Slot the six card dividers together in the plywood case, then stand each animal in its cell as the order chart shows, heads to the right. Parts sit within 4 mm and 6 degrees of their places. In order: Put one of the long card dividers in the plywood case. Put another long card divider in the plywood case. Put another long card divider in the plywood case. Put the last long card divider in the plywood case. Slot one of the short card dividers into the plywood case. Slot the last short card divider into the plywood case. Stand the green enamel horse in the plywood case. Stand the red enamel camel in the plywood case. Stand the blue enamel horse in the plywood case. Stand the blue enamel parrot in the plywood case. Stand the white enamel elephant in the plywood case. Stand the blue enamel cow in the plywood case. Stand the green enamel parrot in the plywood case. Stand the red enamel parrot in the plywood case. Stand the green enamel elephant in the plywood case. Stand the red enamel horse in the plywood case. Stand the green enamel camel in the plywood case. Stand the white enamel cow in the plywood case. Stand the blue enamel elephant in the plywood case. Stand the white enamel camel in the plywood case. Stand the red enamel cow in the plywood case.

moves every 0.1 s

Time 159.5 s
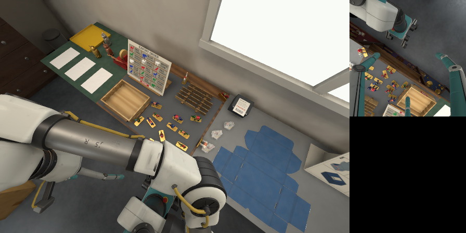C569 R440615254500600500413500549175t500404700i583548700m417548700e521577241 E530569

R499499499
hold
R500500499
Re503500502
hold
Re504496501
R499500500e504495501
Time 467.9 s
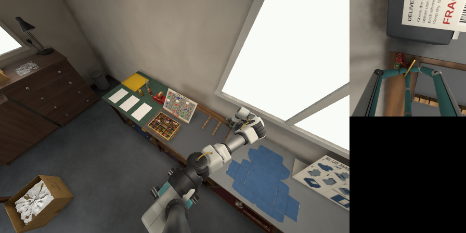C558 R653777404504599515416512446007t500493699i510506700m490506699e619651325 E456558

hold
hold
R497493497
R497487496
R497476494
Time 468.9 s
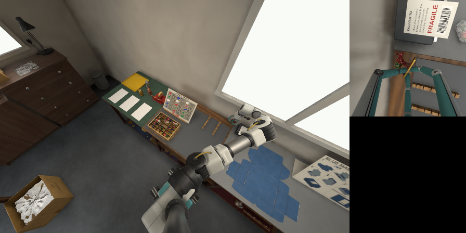C558 R652760401504599515416512446007t500493699i510506700m490506699e621639318 E456558

R497479496
hold
hold
hold
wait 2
R499499499
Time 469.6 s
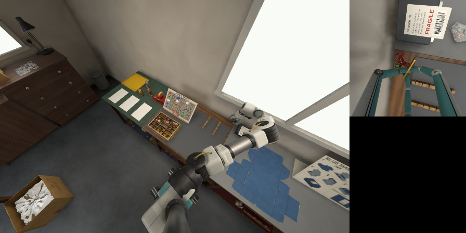C558 R652756401504599515416512446007t500493699i510506700m490506699e622637316 E456558

hold
R499499499
hold
hold
R485499494501500499500
R471499489501500497500
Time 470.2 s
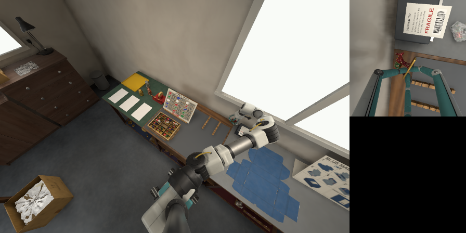C558 R650757400505599516417512446007t500493699i510506700m490506699e621636316 E456558

R457498483503500493500
R451498480505500488500
R450498481507500486500e480459514
R452499483507499486500e474463524
R456499484507499487500e469470532
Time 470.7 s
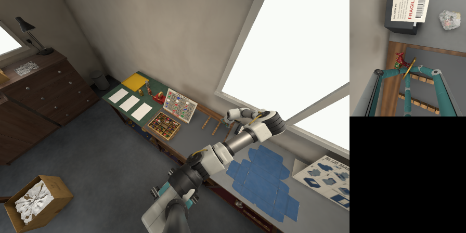C558 R632757393522594524421532448007t500493699i510506700m490506699e615618318 E456558

R459501484506499488500e468478535
R462502484506499489500
R463501485506500488500
R459501484508500485500
R453501483510499483500
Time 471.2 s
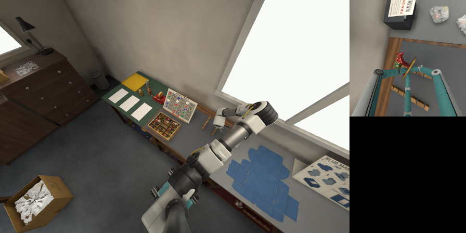C558 R616758386539586533429551450007t500493699i510506700m490506699e606613328 E456558

R448502484512499481500
R447504484512499480500
R447508483512499480500
R449513482512499481500
R452520482511499483500
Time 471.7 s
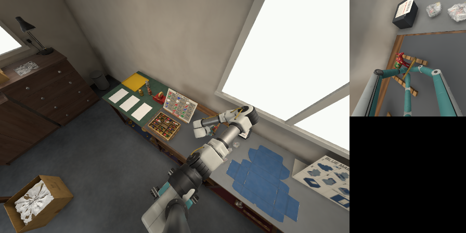C558 R595761380559566547448575460007t500493699i510506700m490506699e607637340 E456558

R456526483510499485500
R465533485507500489500
R474536488505500493500
R485531492
R493522495
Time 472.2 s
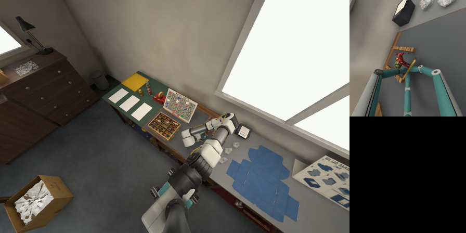C558 R583774376566554553458584467007t500493699i510506700m490506699e598670349 E456558

R498514497
R500510498
hold
R500502499
hold
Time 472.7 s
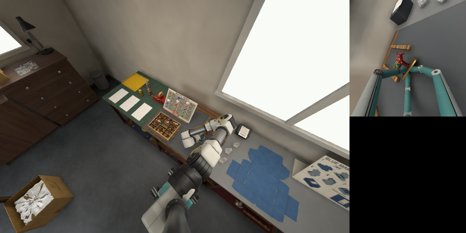C558 R583778376566553553458585467007t500493699i510506700m490505699e597674350 E456558

hold
hold
Rt500493500i499499500m500500501
Rt500495498i499499499
Rt500495498m501500502
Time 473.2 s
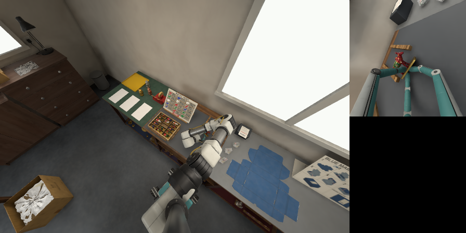C558 R583778376566554553458584467010t500488698i509505699m490505700e597675350 E456558

Rt500494499m501500501
Rt500495501m501501500
Rt500497501m500502498
Rt500501502i501500501
Rm499501499
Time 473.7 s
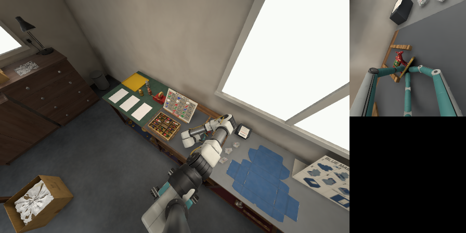C558 R583778376566554553458584467012t500483699i509505699m491506699e597674350 E456558

hold
Rm499500501
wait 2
Rm500500501
hold
R501499499
hold
Rm499500500
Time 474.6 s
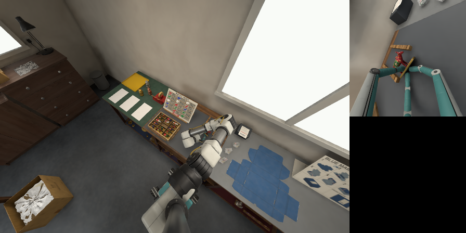C558 R583778376566554553458584467012t500484700i510505700m491505700e597674350 E456558

hold
Rm499501499
Rm500501500
hold
R498498497
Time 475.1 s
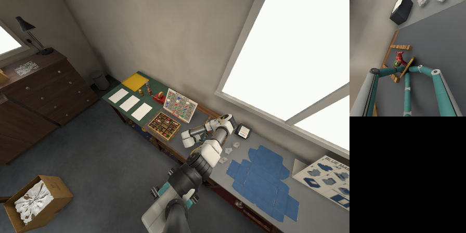C558 R583778376566554553458584467013t500484700i510505700m490505700e597674350 E456558

R495498495m501500500
R493498494
R493498494
R493498494
R493498493t500499500
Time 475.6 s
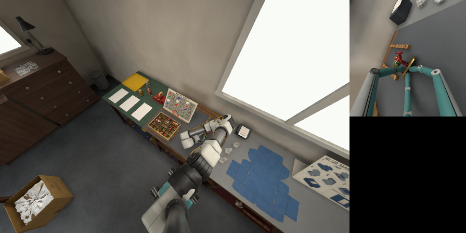C558 R581778374566554553458584467012t500484700i510505700m491505700e596676350 E456558

R490494491
R488489490
R488481490497500504500
R491474492493500508500t500499500
R496472495488500515500
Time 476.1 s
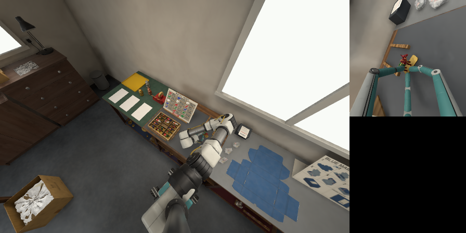C558 R576771370563560550453580462013t500483700i510505700m491505700e597673350 E456558

R500475498484500520500
R502479500481500524500
R503480500480500526500
R503480501480501526500
R503481501480501526500
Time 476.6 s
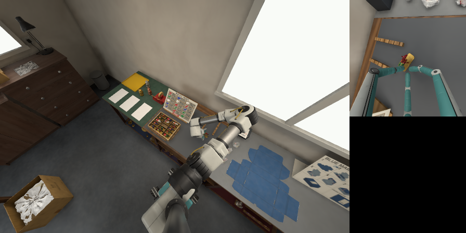C558 R575765369537589528431546444013t500482700i510505700m491505700e607637341 E456558

R503481503480501526500e508436462
R504481504481500527500e506450464
R504480507483500525500
R505480508487500521500
R503486506492500514500
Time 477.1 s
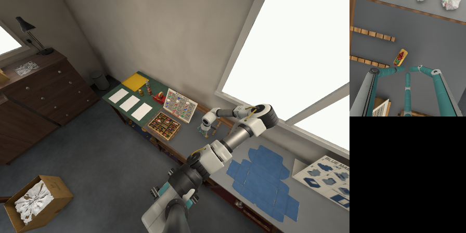C558 R575758369504600503422505438013t500482700i510505700m491505700e610616326 E456558

hold
R499498499498500503500
hold
hold
hold
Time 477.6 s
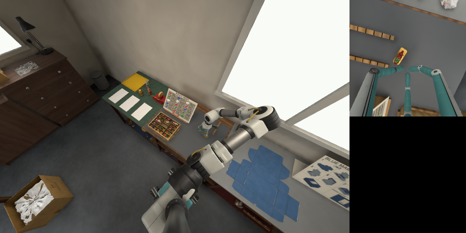C558 R575757369500600500422500438013t500482700i510505700m491505700e611616324 E456558

R507499501500502500500
R515499504500503500500
R521498506500504500500
R519498506500504500500
R513499503
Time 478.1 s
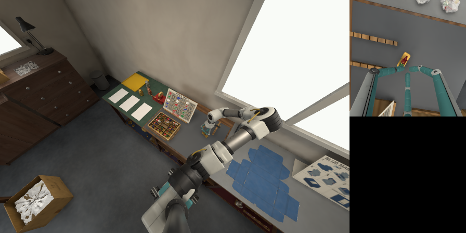C558 R581757372500600500419500441013t500482700i510505700m491505700e612616322 E456558

R505499501
hold
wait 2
Rt500491500i501502500m498501500
hold
Rt500491500
